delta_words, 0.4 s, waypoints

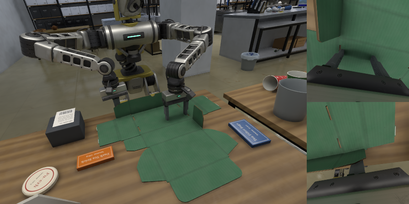R -191 411 638, 8 100 -5, -93 6 -38, 0. L 70 433 603, 0 100 -1, -93 0 -36, 80. Base. Camera 448, -4 51 86, 100 8 0

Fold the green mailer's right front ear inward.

R right 30 up 4 near 37 tipaway 0 L left 1 down 10 away 1 cw 1 close 1 B500500500
